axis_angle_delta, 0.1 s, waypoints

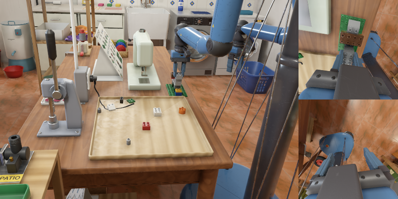R 252 -222 882, 0 0 -100, 0 -100 0, 94. L 398 81 871, 0 0 -100, -63 -78 0, 31. Base. Camera -458 1115 1353, 65 -63 -43, -68 -73 4

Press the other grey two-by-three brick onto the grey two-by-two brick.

right position: 0.1 0.0 -0.1
left position: 0.0 0.0 -0.3; rotation: -0.38 -0.30 0.87 0.7; gripper: 2.0
base: 0.0 0.0 0.0
